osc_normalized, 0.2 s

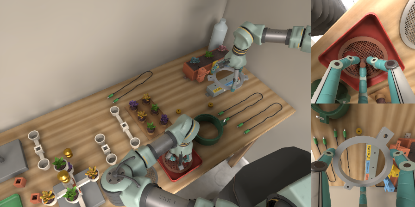R 618 -178 156, 0 0 -100, 94 -35 0, 136, tips 0 -78 147, 65 38 147, -65 37 147. L 400 188 23, 0 0 -100, -3 100 0, 21, tips 0 18 146, 15 -9 146, -16 -10 146. Base. Camera 94 461 918, 54 -27 -80, -41 -91 3

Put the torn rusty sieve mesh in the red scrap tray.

[0.000, 0.000, 0.000, 0.000, 0.000, 0.000, -0.71, 0.000, 0.000, 0.000, 0.000, 0.000, 0.000, -0.002, 0.006, -0.001, -0.001, 0.001, 0.077, 0.000, 0.000, 0.000, 0.51, 0.000, 0.008, 0.002, 0.008, -0.004, -0.001, -0.006, -0.003, 0.001, 0.000, 0.000, 0.000]
